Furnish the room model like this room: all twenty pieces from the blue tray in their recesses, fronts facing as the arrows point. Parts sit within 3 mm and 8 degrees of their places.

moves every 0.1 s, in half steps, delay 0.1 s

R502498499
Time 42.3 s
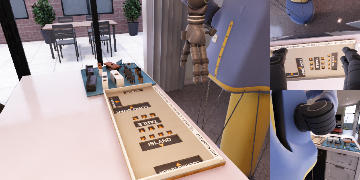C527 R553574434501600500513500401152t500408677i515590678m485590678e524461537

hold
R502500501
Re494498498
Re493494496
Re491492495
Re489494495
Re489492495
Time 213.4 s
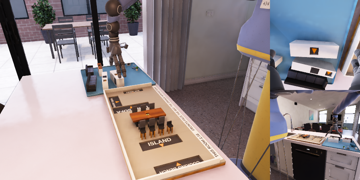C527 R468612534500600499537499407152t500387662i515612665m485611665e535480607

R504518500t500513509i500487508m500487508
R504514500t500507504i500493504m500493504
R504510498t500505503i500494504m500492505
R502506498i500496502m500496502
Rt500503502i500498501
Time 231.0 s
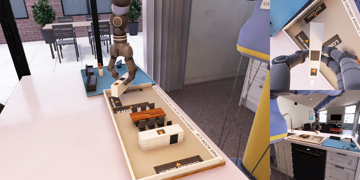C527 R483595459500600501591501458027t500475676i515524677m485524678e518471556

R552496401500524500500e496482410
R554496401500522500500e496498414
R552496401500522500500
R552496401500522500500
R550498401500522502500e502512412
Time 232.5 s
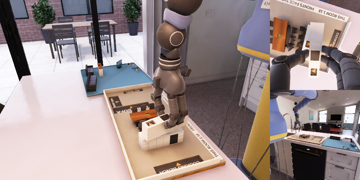C527 R523596379500600504546504411027t500475676i515524677m485524678e527469479

R542540417498520500500
R533552439500518500500
R519554464500516502500
R510546484498512502500
R506532496498506500500
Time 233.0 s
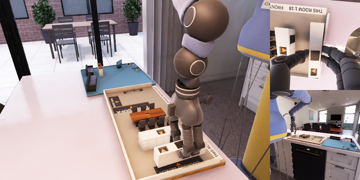C527 R531608362501600505530504405027t500475676i515524677m485524678e535481460

R502514502
hold
hold
hold
R502496500
hold
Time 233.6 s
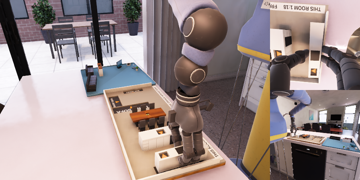C527 R531612362501600504529504404027t500475676i515524677m485524678e535486459

R500498502500502502500
hold
R502496502500500500500
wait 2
R502502498502500500500
R502506498504500500500
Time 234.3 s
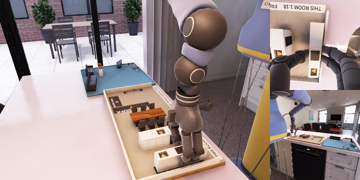C527 R531612362501600504528504404027t500475676i515524677m485524678e535485459

R502506498504500500500
R500504498
R500500496
R498498494
hold
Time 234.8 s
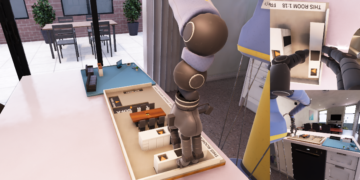C527 R530614361501600507528506404027t500475676i515524677m485524678e537487457

R500498498496500500500
R500502504492500500500
R500506508488500500500
R500506510488500498500e475506541
R502504510490500498500
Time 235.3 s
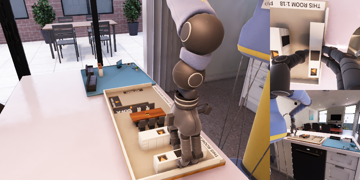C527 R530615361501600502528501404027t500475676i515524677m485524678e534488461

hold
R502498502496500500500
hold
hold
R502498500t500513496i500489497m500488496
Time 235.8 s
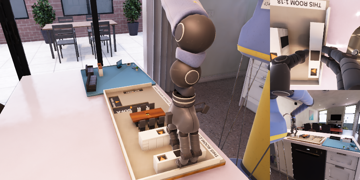C527 R530616363502600496528496404027t500475676i515524677m485524678e531488466

Rt500504499i500496499m500496499
Rt500499500i500501500m500501500
Rt500498500i500502500m500502500
Rt500497500i500503500m500503500
hold
Ri500502500m500502500
Rt500499500m500502500
R504494500t500499500i500502500m500502500
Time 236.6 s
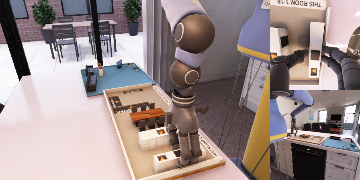C527 R530616363502600496528496404034t500471676i515528678m485528678e531488466

R504476500t500498500
R500456504
R487444526500494500500
R471442555502488500500t500504500i500496500m500496500
R458458579502484500500m500495500e474460569
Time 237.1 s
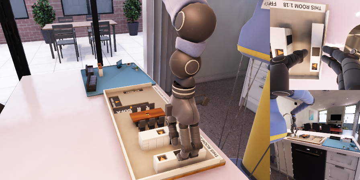C527 R529608365502600496530496405038t500469676i515530678m485530678e529483470

R450476593500482500500t500504500i500496500e470466581
R448490597500480498500t500504500i500496500m500495500
R446494595500480498500t500502500i500499500m500499500
R448498595502482500500t500508498i500494499m500494499
R448498595502482500500t500502500i500499500m500498500e482482578
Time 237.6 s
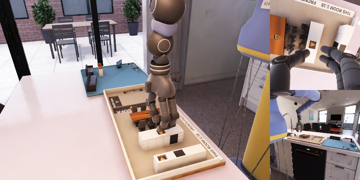C527 R516602389503600496546495411027t500474676i515524678m485524678e521475492

R450496593502482500500t500508497i500494498m500493498
R448496593502480500500t500500501i500499500m500499500
R448498597502480500500t500498501i500500501m500502501
R448498595500482500500e494484572
R450498593500482500500
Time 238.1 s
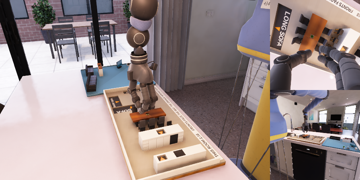C527 R501602415503600497561496421019t500479676i515521677m485520677e517470515

R448496593502482500500m500501500
R448496595502480500500
R448496593500480502500e502488566
R448496595500482502500
R450498595502482500500
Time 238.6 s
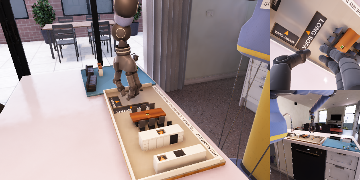C527 R486602442503600497574496433023t500477676i515522678m485522678e517465535

R450498595502482500500e502512564
R448496593500482500500e502520570
R448496595500480500500e504516564
R448496595502480502500e503522560
R448496593502482502500e503530558
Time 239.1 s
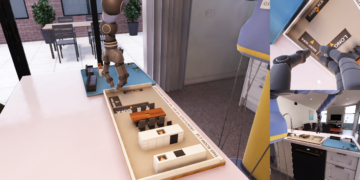C527 R472602468504600498585495447023t500477676i515522678m485522678e518466554

R448498593502482500500e507518552
R450498595502480500500e507520548
R450496593500482502500e507528552
R450498595500482502500
R448496597502480502500
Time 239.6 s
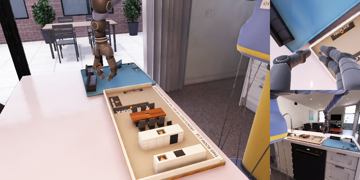C527 R457602494504600498593496463023t500477676i515522678m485522678e521472570

R448494593502480500500
R450494591500482500500e503524524
R450498593500482502500e503530526
R450498597502482502500e502516514
R450496595502482502500
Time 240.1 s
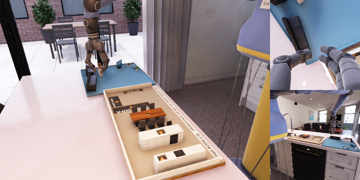C527 R442602520504600499598496481023t500477676i515522678m485522678e523475580

R448494591502482502500e496522500
R450496593502480500500e494536498
R450498595500480500500e492532490
R450498593500482502500
R448498593502482502500
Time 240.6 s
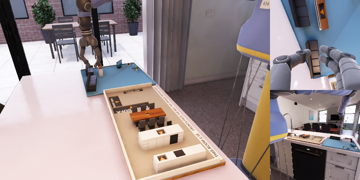C527 R428603547505600499600495499023t500477676i515522678m485522678e523479582

R450504591502482502500e479552456
R454510587502482502500
R462522573502484502500
R471526555502486502500
R485530532502490502500
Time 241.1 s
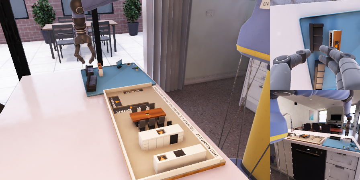C527 R414605571504600500599496515023t500477676i515522678m485522678e519488573

R496526514
R502514502
R506502498500500502500
hold
hold
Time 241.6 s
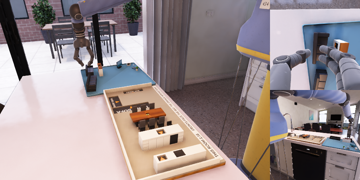C527 R411611576504600500598496520023t500477676i515522678m485522678e518495569

R508506500
R508514502500498500500
R506520502
R506522500
R508520498
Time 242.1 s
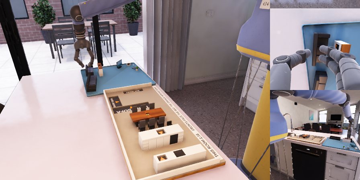C527 R411614576504600500598496521023t500477676i515522678m485522678e517497568

R508512500
R508504500
hold
hold
Rt500503500i500496500m500496500
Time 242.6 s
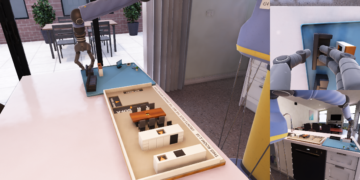C527 R411618576503600500598497521023t500477676i515522678m485522678e517499568

Rt500504500i500495500m500495500
Rt500504500i500495500m500495500
Rt500504500i500495500m500495500
Rt500504500i500495500m500495500
Rt500504500i500495500m500495500
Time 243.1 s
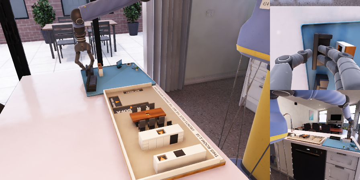C527 R411618576503600500598497521012t500481676i515516678m485517678e517499568

Rt500499500i500499500m500499500
Rt500507497i500494497m500495497
Rt500514494i500489495m500490495
Rt500519491i500486493m500486493
Rm500487495
Rt500518492i500486494m500486495
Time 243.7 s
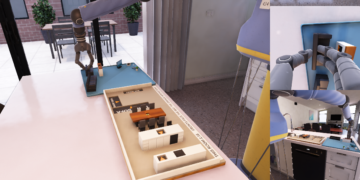C527 R411618576503600500598497521008t500483676i515514678m485514677e517499568

hold
hold
R508476498
R510454498
R514428490
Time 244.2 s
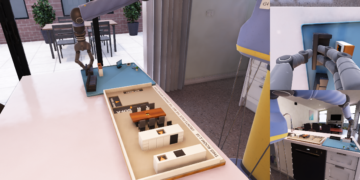C527 R411615576503600500598497521008t500484676i515514677m485514678e517498568

R521420475502500500500
R535432447
R548460421
R552480409500498500500
R550488403
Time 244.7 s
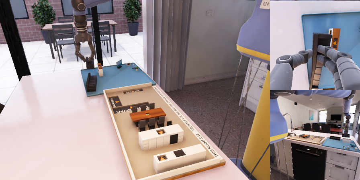C527 R418601563502600501598497521008t500484676i515514677m485514678e521482578

R550492403500498500500
R552496401
R552496401e496494484
R552496405500498500500
R550494405
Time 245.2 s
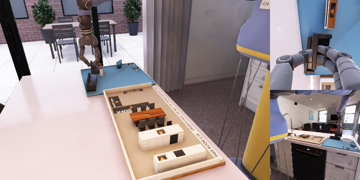C527 R431600537501600502597498522008t500484676i515514677m485514678e523477582

R552496403498498500500
R550496403
R550496405500498500500
R550496403e487498458
R552496401500498500500
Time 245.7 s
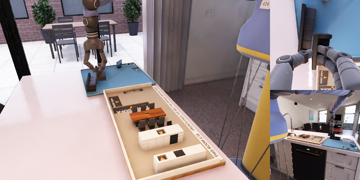C527 R444600511501600502597499524008t500484676i515514677m485514678e522476577

R550494405
R552496403498498500500
R550498405
R550504405500498500500e487506446
R548514409500498500500e487510442
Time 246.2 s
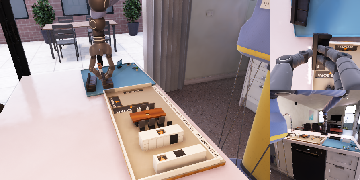C527 R456600485500600502597500526008t500484676i515514677m485514678e519476566

R544522413500498500500
R534532433500498500500
R527538451
R517538476
R508528492
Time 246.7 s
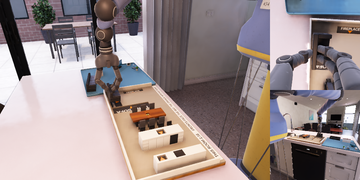C527 R465609467500600502596500527007t500484676i515514677m485514678e516480553

R502512498
hold
R504496498
hold
hold
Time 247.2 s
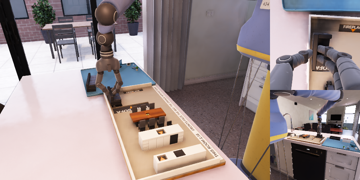C527 R466612466500600502596500527007t500484676i515514677m485514678e515483552

hold
R504502502500498504500
R506506502500498506500
R508506502500500506500
R506502498
R510498496
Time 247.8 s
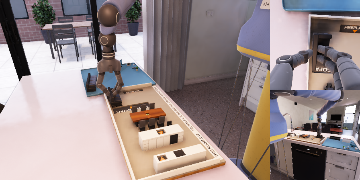C527 R466614467496600502596503528007t500484676i515514677m485514678e515483553

R512496494
R510498496
R504500498500500496500
R500502500500500492500
R496506500498500490500
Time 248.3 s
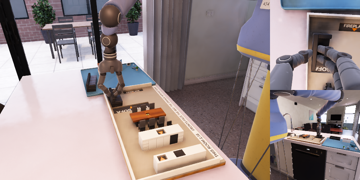C527 R467614466497600502596502527007t500484676i515514677m485514678e515484553

R494508500498500490500
R494506500498500490500
R498502500500500494500
hold
hold
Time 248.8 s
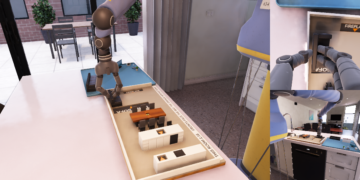C527 R466617467505600500596495528007t500484676i515514678m485514678e515487551

Rt500513494i500490496m500489495
Rt500504499i500497499m500496499
Rt500499500i500501500m500501500
Rt500498500i500502500m500502500
Rt500497500i500503500m500503500
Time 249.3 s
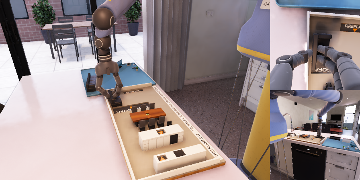C527 R466617467505600500596495528010t500482676i515515678m485515678e515487551

Rt500497500i500503500m500503500
hold
Rt500499500i500503500m500504500
R502494498
R502480502t500499500i500502500
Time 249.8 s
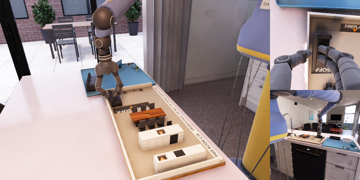C527 R466617467505600501596495527017t500479676i515519678m485519678e515487551

R496462508e502480502
R483452528500502500500i500501500e504474514
R465452553500504500500t500498500i500502500m500502500e507476528
R454466573500506500500i500502500
R448476579500506500500
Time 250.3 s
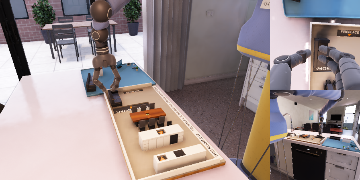C527 R461608473505600500596495526020t500478676i515521678m485521678e516481555

R444486583502506502500
R444492581502506502500
R446496581500506502500
R446498583500506502500
R446498583502504502500e500510506
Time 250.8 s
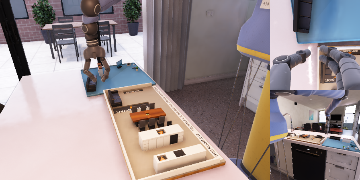C527 R446605495505600500598495521023t500476676i515522678m485523678e518480565

R446498581502506502500e500508502
R448500577e498514498
R452506573500504502500e496520494
R459512563502504502500
R469516549502504502500
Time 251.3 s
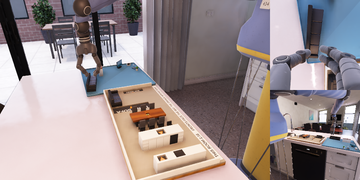C527 R431607517504600500599496516023t500476676i515522678m485523678e518482568

R481518530
R492518516500502502500
R500510504
hold
hold
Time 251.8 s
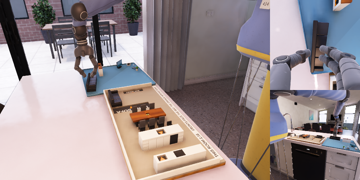C527 R426612525504600500599496514023t500476676i515522678m485523678e518486567

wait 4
R504496498
hold
hold
hold
R500504500
R498512500
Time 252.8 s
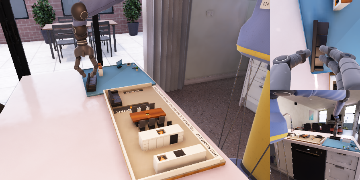C527 R426612525504600500599496514023t500476676i515522678m485523678e518486567

R500518500
R502518498
R504514498
R506510500
hold
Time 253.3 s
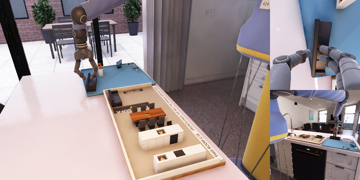C527 R425617525504600500599496514023t500476676i515522678m485523678e517489566

R504498500
hold
Rt500504500i500495500m500495500
hold
Ri500495500m500495500
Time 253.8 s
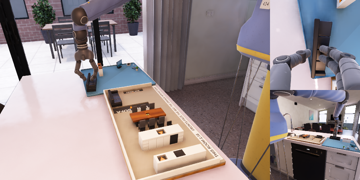C527 R425618525504600500599496514020t500478676i515521678m485521678e517490566

Rt500504501i500495500m500495500
Rt500504501i500495500m500495500
Rt500504500i500495500m500495500
Rt500499500i500499500m500494500
Rt500509496i500494497m500494497
Rt500518492i500487494m500488494
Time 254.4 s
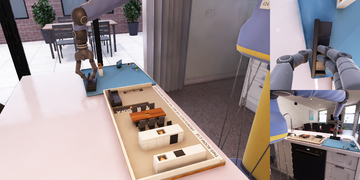C527 R425617525504600500599496514011t500482677i515515679m485515679e517490566

Rt500525488i500483492m500484492
hold
hold
hold
hold
